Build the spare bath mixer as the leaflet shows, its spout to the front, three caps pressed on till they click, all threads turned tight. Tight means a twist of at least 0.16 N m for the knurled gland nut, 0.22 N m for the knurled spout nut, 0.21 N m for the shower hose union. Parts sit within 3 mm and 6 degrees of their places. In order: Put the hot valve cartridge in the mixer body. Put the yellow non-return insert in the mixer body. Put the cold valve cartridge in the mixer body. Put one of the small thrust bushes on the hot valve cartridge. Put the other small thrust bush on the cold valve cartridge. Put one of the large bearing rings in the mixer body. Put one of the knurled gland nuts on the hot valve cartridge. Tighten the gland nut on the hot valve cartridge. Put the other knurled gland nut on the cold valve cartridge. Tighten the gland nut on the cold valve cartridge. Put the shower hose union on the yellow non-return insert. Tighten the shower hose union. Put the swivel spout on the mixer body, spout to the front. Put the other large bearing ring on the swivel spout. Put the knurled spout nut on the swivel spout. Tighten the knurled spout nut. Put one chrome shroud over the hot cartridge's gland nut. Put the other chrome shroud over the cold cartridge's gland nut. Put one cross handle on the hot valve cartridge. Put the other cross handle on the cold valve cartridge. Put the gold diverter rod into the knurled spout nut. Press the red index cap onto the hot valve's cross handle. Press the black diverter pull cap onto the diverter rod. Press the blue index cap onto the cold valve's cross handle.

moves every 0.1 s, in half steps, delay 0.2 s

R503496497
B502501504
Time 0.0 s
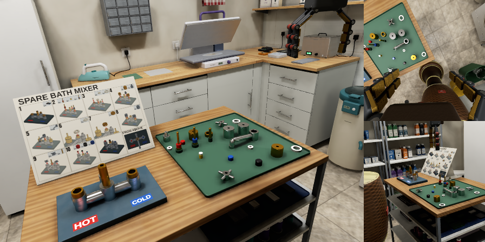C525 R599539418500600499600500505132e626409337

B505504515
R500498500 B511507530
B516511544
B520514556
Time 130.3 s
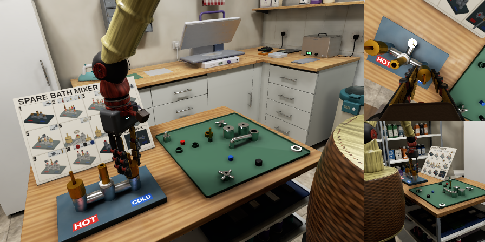C525 R459599383501600500567500574038e527453357

R504496499500610500500
R504496499500610500500
R504496499500608500500
R504496499500608500500
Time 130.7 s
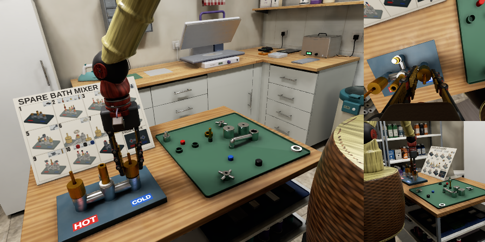C525 R459599383501600500600499505038e527453357

R504496499500608500500
R502496500500608500500
R502496500500608500500
R502496500500608500500
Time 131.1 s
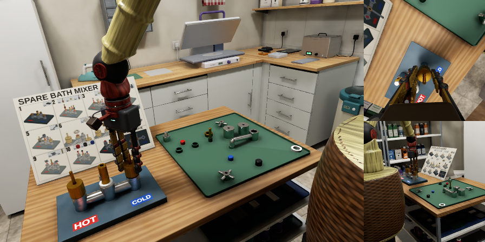C525 R459599383501600500574499433038e527453357

R502496500500608500500
R502496500500602500510
R502496501500570500509
R502496501500532500500
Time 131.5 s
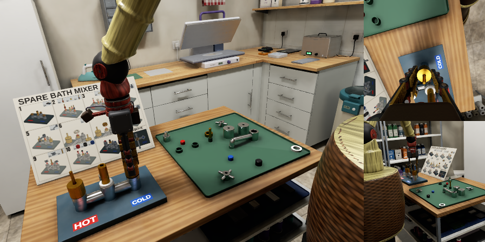C525 R459599383501600500506500400038e527453357

hold
R504496499500502500500
hold
hold
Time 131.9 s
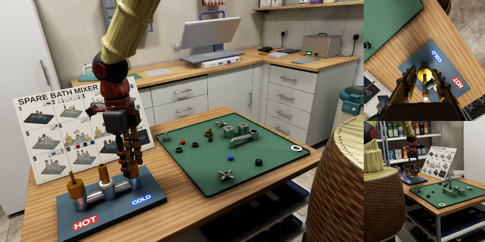C525 R459599383501600500482500402047e527453357

hold
hold
R504496499500456500500
R504496499500412500500
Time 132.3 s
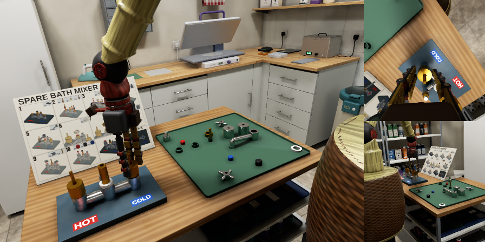C525 R459599383501600500482500402047e527453357

R502496500500392500500
R501498498500392500500
R501498498500392500500
R504496499500392500500
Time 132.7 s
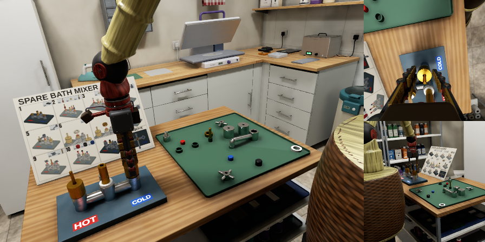C525 R459599383501600500549499413047e527453357

R504496499500392500500
R504496499498392500500
R502496500498392500500
R502496501500392500500
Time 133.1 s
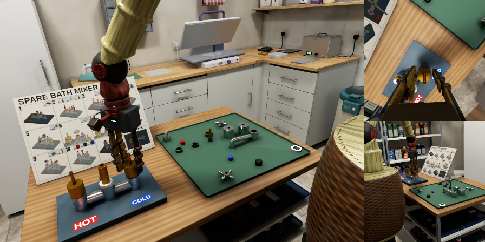C525 R459600383501600500596499473047e527453357

R502496500500392500500
R504496499500392500500
R504496499500392500500
R504496499500392500500
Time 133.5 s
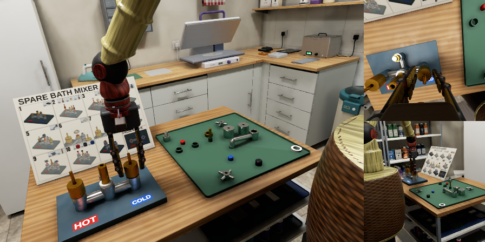C525 R459599383501600500587499549047e527454357

R502496500500392500500
R502496500500392500500
R504496499500392500500
R504496499500392500500
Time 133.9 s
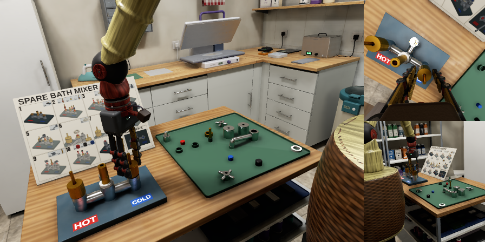C525 R459599383501600500527500596047e527454357

R502496500500392500500
R502496500500392500500
R502496500498392500500
R504496499498392500500
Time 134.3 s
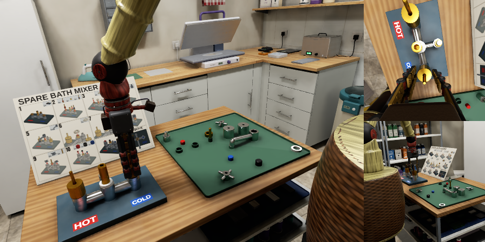C525 R459599383501600500451500587047e527454357

R504496499500392500500
R504496499500392500500
R502496500500392500500
R502496500500392500500
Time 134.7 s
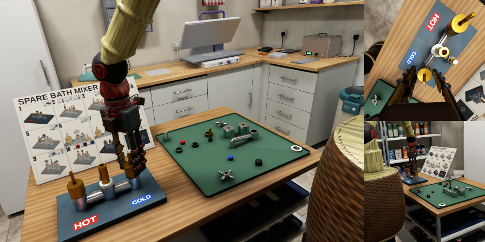C525 R459599383501600500404501527047e527454357

R502496500500392500500
R504496499498392500500
R504496499498392500500
R504496499499398502484
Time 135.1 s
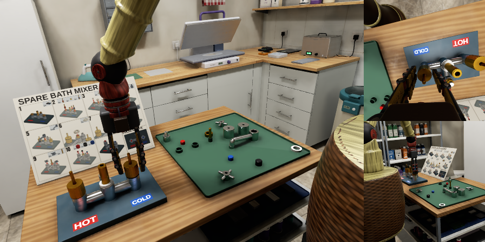C525 R459599383502600500413501451047e527454357

R504496499500430502500
R504496499500468500500
hold
R502496500500498500500
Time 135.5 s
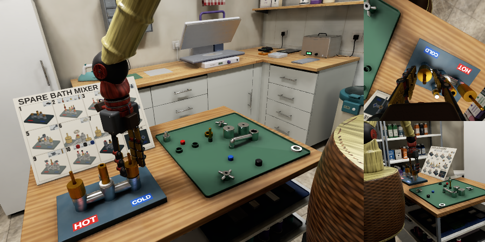C525 R459599383501600500448500415043e527454357

hold
hold
R502496501500500500492
hold
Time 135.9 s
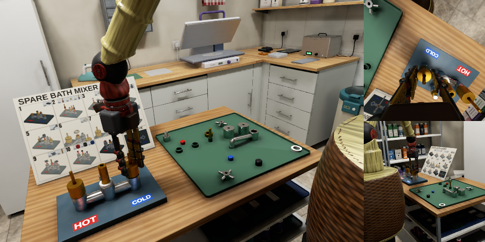C525 R459599383501600499449500414038e527454357

hold
R502496501500544502500
R502496501502588501500
R502496501502608500500
R502496501500610500500
R504496501502610500500
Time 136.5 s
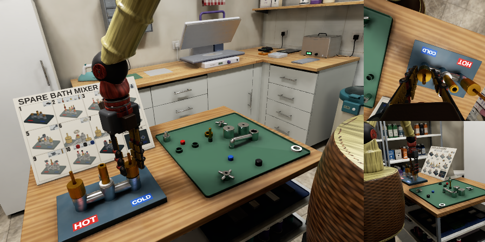C525 R459599383501600500420501440038e527454357

R504496501502610500500
R504496501502610500500
R504496501500610500500
R504496501500610500500
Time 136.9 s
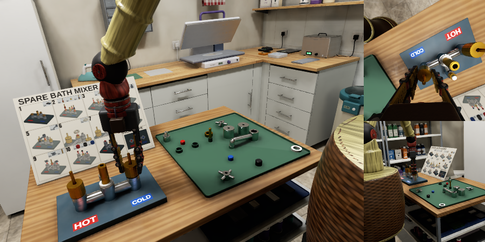C525 R459599383501600500401501514038e527454357

R506496501500610500500
R506496501502610500500
R506496501502610500500
R506496501500610500500
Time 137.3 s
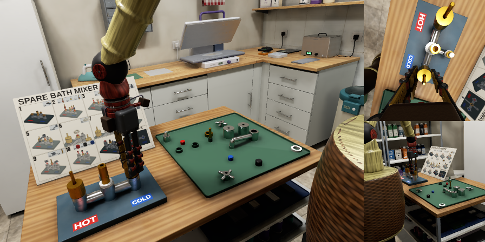C525 R458600383501600500440501580038e527454357

R506496499500610500500
R506496499500610500500
R506496499500610498500
R506496499500610498500
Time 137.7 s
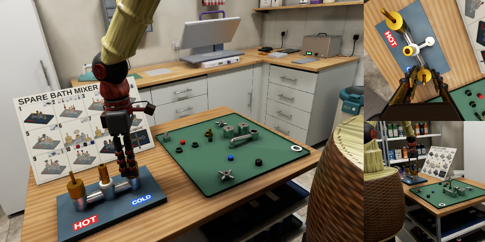C525 R458600383501600500514500599038e527454357

R506496499500610500500
R505496497502610500500
R503496497502610500500
R503496497500610500500
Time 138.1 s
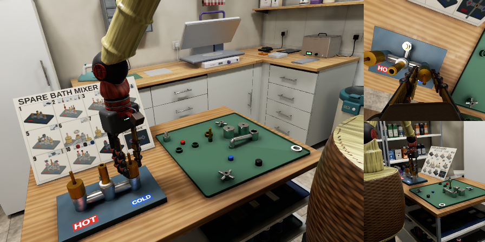C525 R459600383501600500580500560038e527454357

R503496497500608500500
R503496497500608500500
R503496497500608500500
R503496497500608500500
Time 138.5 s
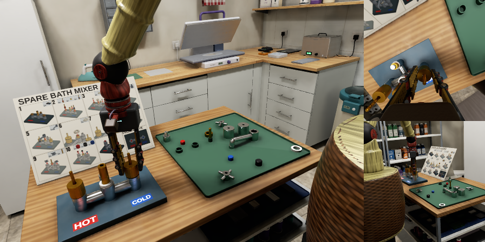C525 R459600383501600500599499486038e527454357

R501496498500608500500
R501496498500610500500
R502496500500610500500
R502496500500608500500
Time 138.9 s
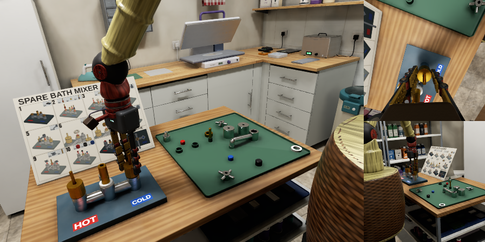C525 R459600383501600500560499420038e527454357

R502496500500602500510
R502496500500570500509
R502496500500532502500
hold
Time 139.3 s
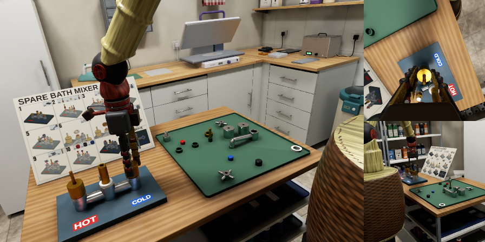C525 R459600383501600500490500401038e527454357

R504496499500502500500
hold
hold
hold
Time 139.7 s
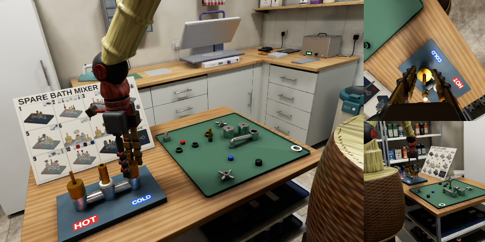C525 R459600383501600500482500402047e527454357

hold
R504496499500456500500
R502496500500412500500
R502496500500392500500
R502496500500392500500
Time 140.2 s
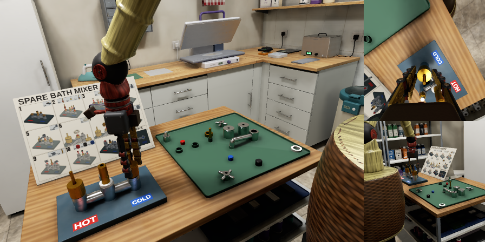C525 R459600383501600500512500401047e527454357

R504496499500392500500
R504496499498392500500
R504496499498392500500
R502496501500392500500
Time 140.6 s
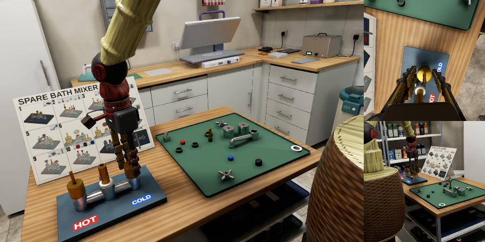C525 R459600383501600500579499439047e527454357

R502496500500392500500
R504496499500392500500
R504496499500392500500
R504496499500392500500
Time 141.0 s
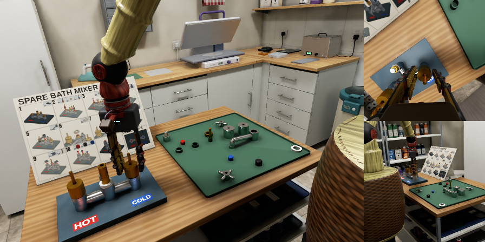C525 R459600383501600500599499512047e527454357

R502496500498392500500
R502496500498392500500
R502496500500392500500
R504498499500392500500
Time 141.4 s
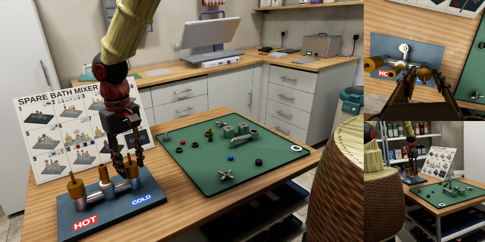C525 R459600383501600499562500579047e527454357

R504496499500392500500
R504496499500392500500
R502496500500392500500
R504496499500392500500
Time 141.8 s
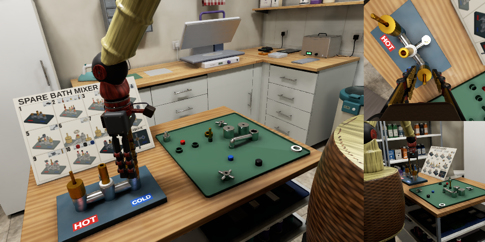C525 R459600383501600500488500599047e527454357

R502496500500392500500
R502496500498392500500
R504496499498392500500
R504496499500392500500
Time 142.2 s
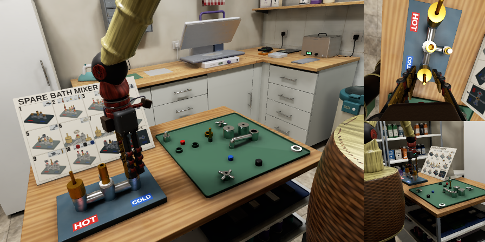C525 R459600383502600500421501562047e527454357

R504496499500390502500
R502496500500390502500
R502496500500392500500
R504496499500392500500
